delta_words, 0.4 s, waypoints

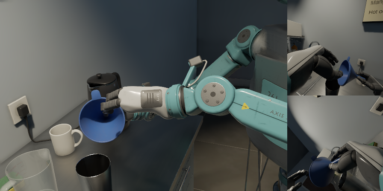R -131 351 646, -2 -36 -93, -100 -7 5, 7, tips 15 34 124, 21 54 125, 3 59 125. L -72 274 525, -49 55 68, 87 33 36, 32, tips 15 -24 124, 21 -70 126, 4 -70 125. Camera 600, -3 43 90, 100 8 0

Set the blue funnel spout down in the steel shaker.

R left 14 up 2 near 22 tipnear 17 cw 2 tipright 3 close 7t500513496i499493497m501492496 L left 4 down 5 near 2 tipaway 5 cw 1 tipleft 4 open 1t500500500i500500500m500500500
